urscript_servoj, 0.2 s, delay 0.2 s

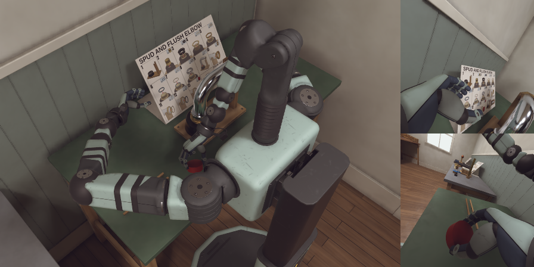R joints 108 21 28 125 -14 6 -64, 308 6 869, -37 26 -89, 48 87 6, 50, tips 13 7 105, 21 69 105, 5 71 105, -9 35 48. L joints 87 41 69 89 -11 -21 -17, 557 4 1031, -29 -92 -26, -95 31 -3, 45, tips 13 -12 104, 17 -69 105, 4 -70 105, -10 -70 102. Torso joints 754. Base. Camera -239 533 2013, 43 -44 -79, -72 -70 0
servoj([1.8907, 0.3736, 0.4861, 2.1824, -0.2402, 0.1083, -1.1139]) # right
rq_move(95) # right
set_thumb([0.013, 0.007, 0.105]) # right
set_index([0.021, 0.069, 0.105]) # right
set_middle([0.005, 0.071, 0.105]) # right
set_ring([-0.009, 0.035, 0.048]) # right
servoj([1.5203, 0.7143, 1.2090, 1.5483, -0.1849, -0.3720, -0.2931]) # left
rq_move(114) # left
set_thumb([0.013, -0.012, 0.104]) # left
set_index([0.017, -0.069, 0.105]) # left
set_middle([0.004, -0.070, 0.105]) # left
set_ring([-0.010, -0.070, 0.102]) # left
set_torso([0.754])
set_base([0.000, 0.000, 0.0000])

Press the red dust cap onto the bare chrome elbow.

servoj([1.9838, 0.7891, 0.2435, 2.2171, -0.2769, -0.2414, -1.0719]) # right
rq_move(143) # right
set_thumb([0.015, 0.040, 0.097]) # right
set_index([0.019, 0.053, 0.103]) # right
set_middle([0.005, 0.053, 0.101]) # right
set_ring([-0.009, 0.035, 0.047]) # right
servoj([1.6171, 0.6835, 1.2193, 1.7446, 0.1570, -0.0852, 0.2181]) # left
rq_move(153) # left
set_thumb([0.013, -0.017, 0.104]) # left
set_index([0.017, -0.060, 0.105]) # left
set_middle([0.004, -0.062, 0.105]) # left
set_ring([-0.010, -0.062, 0.102]) # left
set_torso([0.756])
set_base([0.000, 0.000, 0.0004])
